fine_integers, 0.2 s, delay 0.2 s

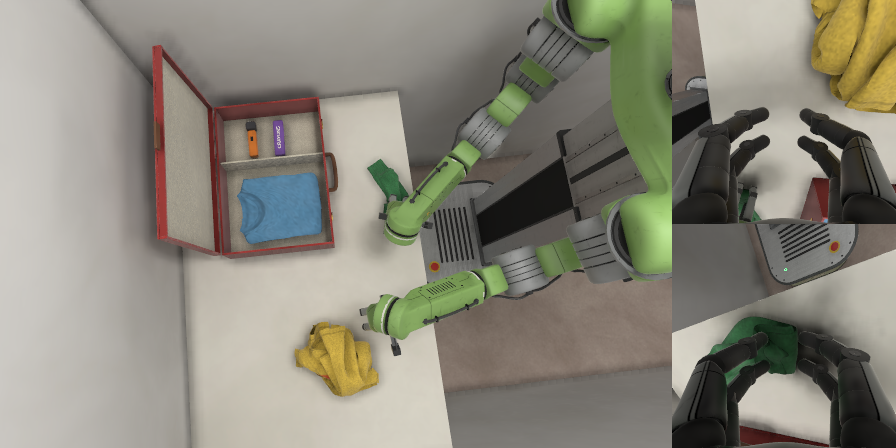R 369 2 21, -10 -31 -94, 27 90 -33, 33, tips 18 -25 147, 18 24 146, -18 24 146, -18 -25 147. L 454 282 111, 0 0 -100, 100 9 0, 33, tips 18 25 147, 18 -25 147, -18 -25 147, -18 25 147. Base. Camera 565 253 1257, -2 -19 -98, -99 11 -1
36866,185,2148,-4480,-30169,5082,3295,1845,-2498,14681,1842,2397,14643,-1842,2402,14641,-1842,-2530,14666,45363,28238,11060,-21231,-23144,-31,3339,1836,2470,14704,1842,-2469,14705,-1842,-2468,14682,-1842,2492,14676,0,0,0

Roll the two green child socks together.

36802,-201,1898,-4477,-30159,5093,0,1845,-479,13948,1842,-354,13654,-1842,-352,13651,-1842,195,13643,45392,28242,11049,-21231,-23143,-30,3351,1836,2411,14702,1842,-2411,14695,-1842,-2410,14675,-1842,2506,14672,-8,-2,-1
